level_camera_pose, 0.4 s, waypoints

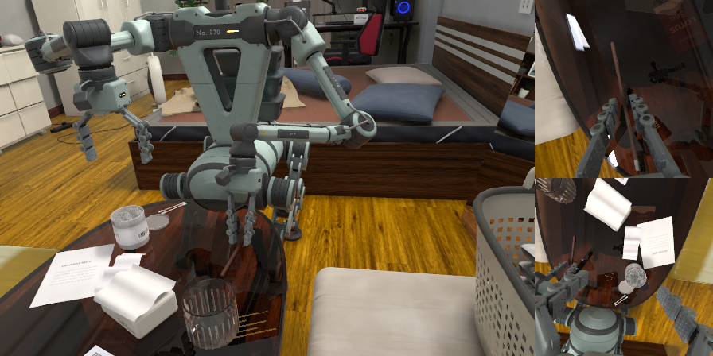R -322 281 706, 0 100 0, -97 0 23, 116. L -94 502 736, -10 94 -33, -96 0 27, 23. Camera 975, -3 43 90, 100 6 0
R420570426500600500403500523116 L477626434490594467404500527023

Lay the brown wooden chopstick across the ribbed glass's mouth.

L477626434490594467404500528000
